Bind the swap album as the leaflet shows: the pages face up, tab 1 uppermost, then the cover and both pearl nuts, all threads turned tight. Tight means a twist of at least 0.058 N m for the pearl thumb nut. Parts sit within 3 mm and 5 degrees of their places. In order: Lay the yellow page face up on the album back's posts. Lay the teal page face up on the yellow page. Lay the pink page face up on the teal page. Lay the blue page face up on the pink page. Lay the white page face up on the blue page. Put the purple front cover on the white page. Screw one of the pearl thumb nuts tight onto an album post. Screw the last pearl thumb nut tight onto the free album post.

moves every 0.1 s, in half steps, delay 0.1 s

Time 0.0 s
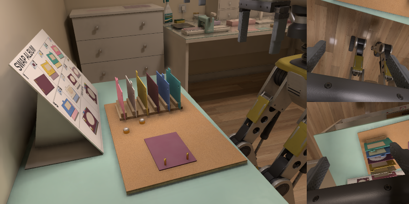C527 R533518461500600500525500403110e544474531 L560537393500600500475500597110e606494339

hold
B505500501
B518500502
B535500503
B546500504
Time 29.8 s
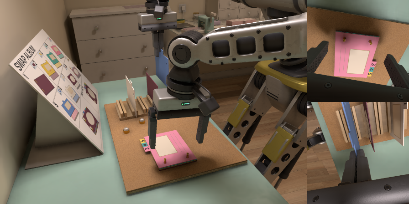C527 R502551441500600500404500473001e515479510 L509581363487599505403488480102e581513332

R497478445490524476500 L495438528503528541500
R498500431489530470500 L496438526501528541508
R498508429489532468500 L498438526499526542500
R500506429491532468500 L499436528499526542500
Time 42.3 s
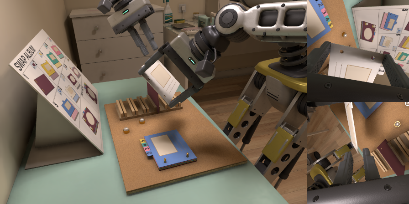C527 R497542411543588477413547516019e514494484 L499557380431570520433428519094e595512327

R496534548504478525500 L511554486505478458500
R496536548504478525500 L511554484503476458500
R494532548506476525500 L511550486501476460500
R494532546506476525500 L513548486499474459500
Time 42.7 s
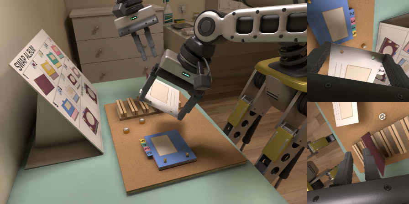C527 R496550422528595485404528502019e512489494 L501568377454588514412453503094e586512329

R494532546508476524500 L513550484499474461500
R496532548508476524500 L513548484497474461500
R496532546508476522500 L513548484494474462500
R495528542509478520500 L510542488492476466500
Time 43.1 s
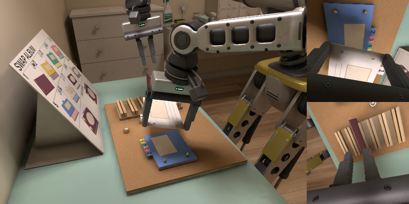C527 R494557432512599494402511485019e512487501 L504579373480598506403481486094e577513334

R494524534507484515500 L510534490493480472500
R496514522506490511500 L507520493495486483500
R500506510 L503508496
hold
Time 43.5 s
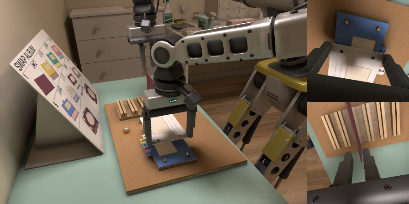C527 R493562439500600500404500473019e512485505 L506586371499600500404499472094e569515339

hold
hold
R500510498 L506504479
R500520498e499504494 L511510457502500500500
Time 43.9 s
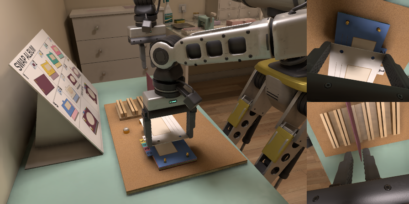C527 R494562439500600500404500473019e513485505 L506586371500600500404500472094e569515339

R500528500e497508491 L515512450
R500530500 L514510454
R500530500 L509512471
R500528500 L504514489
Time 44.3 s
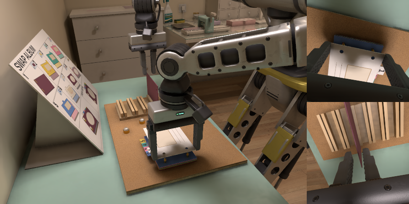C527 R494568439500600500404500473019e512487504 L509589361499600501404500471094e574516336

R500522500 L500514498
R500518500 L500512500
R500512500 L500510502
R500508500 L498506500
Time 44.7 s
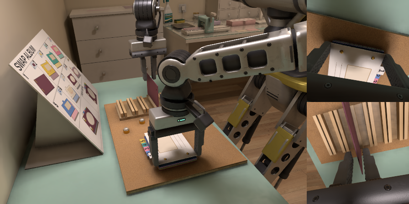C527 R494573439500600500404500473019e511490503 L509592360500600501404500471094e575517336

L498502500
L500500500
hold
hold
R500500500500498500481 L500500500500498500510
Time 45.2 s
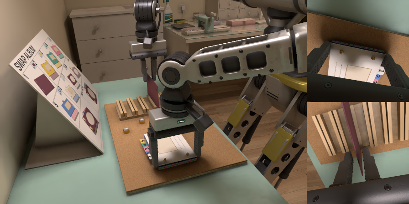C527 R494573439500600500404500473019e511490503 L509592361499600501404500471094e574518336

L500500500500498500508
R500500500500500500500
hold
R500494500 L500496500
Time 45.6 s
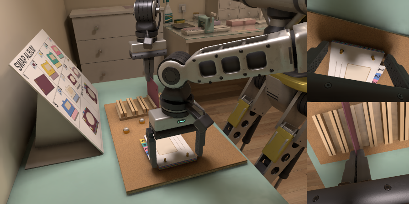C527 R494573439500600500404500472001e511490503 L509592360499600501404500470102e574518336

R500462500 L500474500
R500424500 L500450502502502502500
R500398500 L498442510504510513500
R500392500e518450511 L499448518506520525500
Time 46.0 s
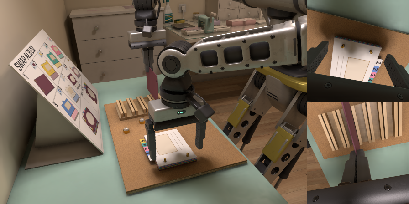C527 R493563439500600500404500472001e512486504 L509585361498600501404498472102e575515335

R502404490499504496500e516460501 L498446522506526534500
R506424477496512489500e510476490 L498442526505528539500
R509460457491520480500e500500474 L495440528505528541500
R512488441488528474500 L495440528503528541508
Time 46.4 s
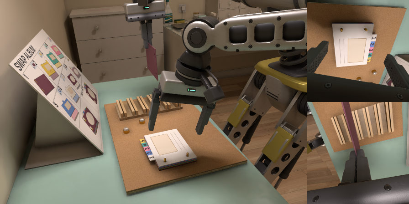C527 R494544436505600497403504478001e515478505 L508573366473596508404474490102e586512330

R515506434489532468500 L497440528501526543500
R516506432489534468500 L497438528499526542500
R516506432492532466500 L498438526497524542500
R514504431494530466500 L498436526495524544500
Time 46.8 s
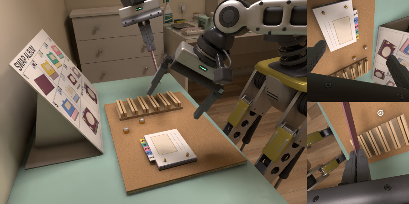C527 R498544421526596486403526500001e514484496 L508560372447583516417445508110e598511326

R514506431496530465500 L500436526494522546500
R515504436496530465500 L500438526493520543500
R511502445497524471500 L500448522492516535500
R507500461500518478500 L499460516493512527500
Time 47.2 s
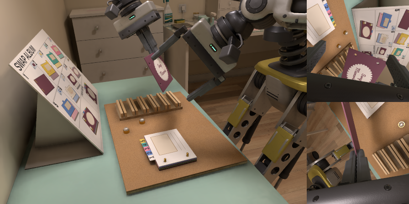C527 R501545407546586476416550518001e514494483 L507547377426563521441423523110e607511325

R504500478500510488500 L501478508497506516500
R501502492
R500500500
hold
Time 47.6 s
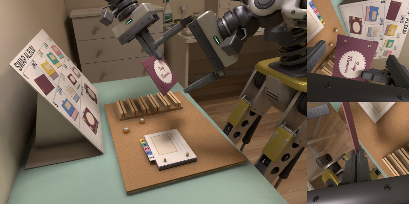C527 R502545403551582473421557524001e515498477 L508542379421556523450418527110e610511324

hold
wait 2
R498500500
hold
hold
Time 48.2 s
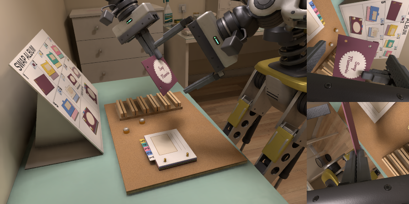C527 R501545403550582473421556523001e515498477 L508543379421557523449418527110e610511324

hold
L483510505
L468522511
L459530515e453504504
L459528513500500502500
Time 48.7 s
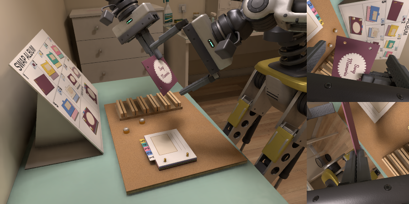C527 R501545403550582473421556523001e515498477 L504545380421557523449418527110e606512325

L470518509
L483514505
L491506503
hold
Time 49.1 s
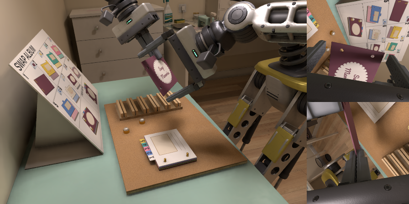C527 R501545403550582473421556523001e515498477 L498550382421556523450418527110e599513326

hold
L500498498500500500479
hold
L500500500
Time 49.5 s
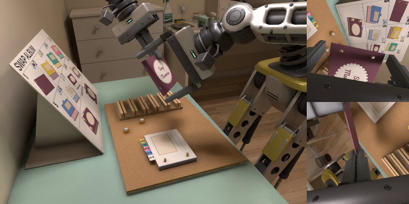C527 R501545403550582473421556523001e515498477 L497550382421556523450418527100e598513326

hold
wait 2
R500500500500500500518
hold
hold
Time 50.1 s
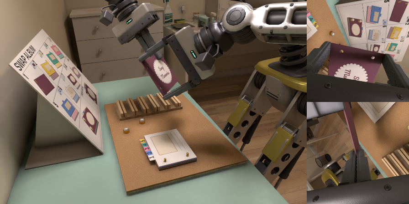C527 R501545403550582473421556523002e515498477 L497550382420556523450418527094e598513326

hold
R493488505 L500502500500500498500
R482468511498500502500 L500508498501498494500
R488472512491500507500 L501520494502494486500
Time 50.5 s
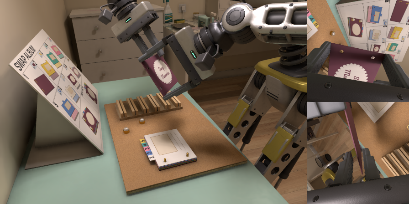C527 R500543404550582473421556523019e515498477 L497550382421557523449418527094e598513326

R509500506483500513500 L503534492507490473500
R531524499479500519500e480480580 L506546489508486465500
R543534495474500522500 L508550487507482461500
R548542494474500524500 L511554486505480458500
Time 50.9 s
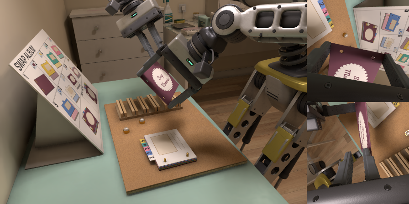C527 R503544405541583462415550516019e512494488 L498558380432571520431429518094e595513327

R548546494473498526500 L511552486505478458500
R548546494475500526500 L513550484503476458500
R548544494475500526500 L513550484501476458500
R548544494475500528500 L513548484501476460500
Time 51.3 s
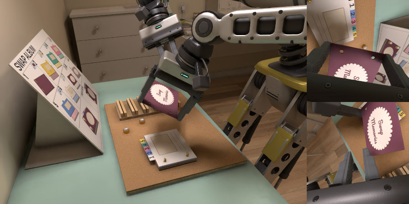C527 R513554404525581447407535508019e511493501 L501569377455588513411454503094e587513329

R546546494477500529500 L515548484499474461500
R544540493479502527500 L515544484496474463500
R538530494482500521500 L510536488497480471500
R541524495488496512500e579384384 L508526491497486479500
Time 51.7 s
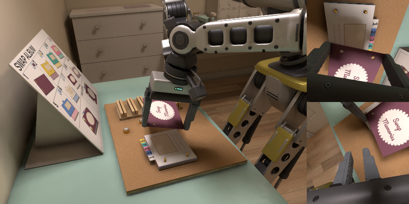C527 R523563403509574434401516504019e513484501 L503579374480598506403481486094e577514334

R529520499490498510500e593406374 L507522493497488483500
R512518500491504515500e563456415 L507520493495488483500
R511518498489504518500e524496455 L505522493495486481500e475498516
R518520499489502516500e507512471 L505524493495486481500
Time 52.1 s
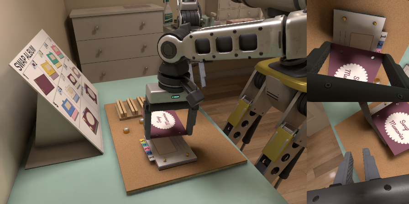C527 R528567402502570429400507503019e529466479 L505584372493600502403493477094e572515337

R514514498494502511500e503510480 L505514495496490487500
R506506499 L502506498
L500500500
hold
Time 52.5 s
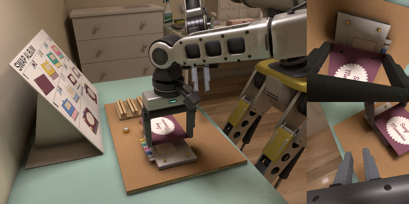C527 R530570402497567426400500504019e530468475 L506586371500600500404500471094e569515340

L501500496
L505504481
L511508461
L514512452
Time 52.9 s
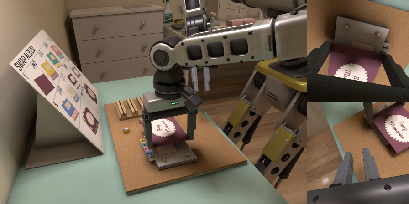C527 R530570402497567426400500504019e529468475 L507587369500600500404500471094e569515339

L514512454
L509510469
L504510487
L500512498
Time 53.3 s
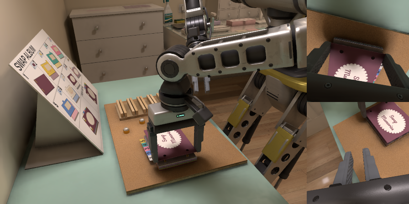C527 R530570402497567426400500504019e529468475 L509589361500600500404500471094e574516336

L500512500
L500510500
hold
hold
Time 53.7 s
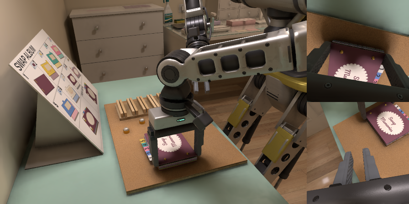C527 R530570402497567426400500504019e529468475 L509592360500600500404500471094e574517336

hold
L498500502500498502500
L498500502500498502510
L500500500500498500508
L500500500
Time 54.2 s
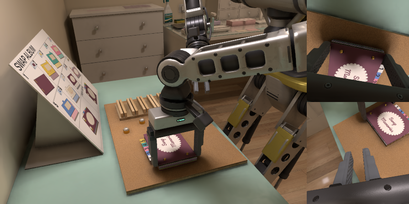C527 R530570402497567426400500504019e529468475 L509592361499600500404499470104e574517336

L500500500500500500500
R498500502500500500529 L500496500
R493496507500504502500 L500476500
R483492513498510502500e496494511 L497456506500494500500
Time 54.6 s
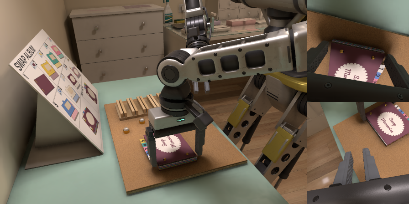C527 R530570402497567426400500504020e529468475 L509591361500600500405500470102e574517336

R479488519496514501500e490496525 L490460523500462500500
R474486522496514501500e487496530 L480480545500426500460
R474486522496514501500e489496531 L473494562500402500460
R472484522496516501500e488496532 L470498568500390500460
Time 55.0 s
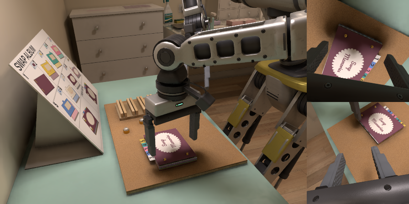C527 R526567406490565425401499513048e528467479 L507584365500600500416500446101e572515337

R474486524496516501500e488498532 L470500570502384500470
R474486524496516501500e490498533 L470500570502384500500
R474486524496516501500e490500533 L470500570500384500500
R472486522496516501500e490500533 L470500570500382500500
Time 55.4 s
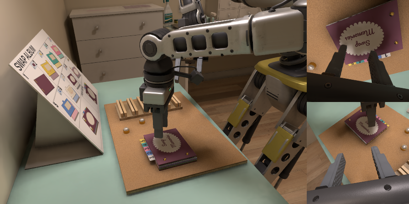C527 R520564411481563425403499524048e525466486 L500584380500600500483500401040e562516345

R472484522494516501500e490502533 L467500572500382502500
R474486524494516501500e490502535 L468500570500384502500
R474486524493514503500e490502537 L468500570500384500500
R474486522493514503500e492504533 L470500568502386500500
